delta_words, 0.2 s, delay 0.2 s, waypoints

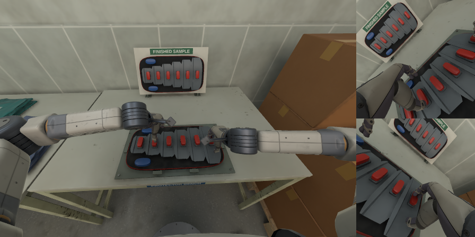R 165 469 323, -1 100 8, -5 -8 100, 61, tips 15 8 124, 24 84 126, 6 84 125, -10 40 66, -22 39 59. L -92 428 355, 0 100 0, -16 0 -99, 70, tips 15 -4 125, 24 -89 125, 7 -90 125, -10 -40 66, -21 -39 59. Base. Head -4 44. Camera 538, 0 69 72, 100 0 0

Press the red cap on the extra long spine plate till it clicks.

R right 30 up 30 tipnear 5 open 11t500496500i501506500m502508502r500500500l501500500 L left 70 up 10 tipaway 0 open 1t500501500i500499500m500500500r500500500l500500500 B500500500 E501500
